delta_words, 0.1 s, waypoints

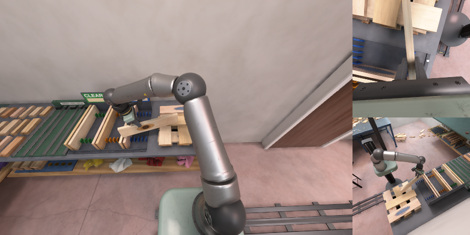R -219 548 442, 28 96 9, 33 -1 -94, 15. Base. Camera 738, 0 74 67, 100 0 0

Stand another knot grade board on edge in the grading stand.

R left 22 up 4 away 4 ccw 6 close 15 B500501500
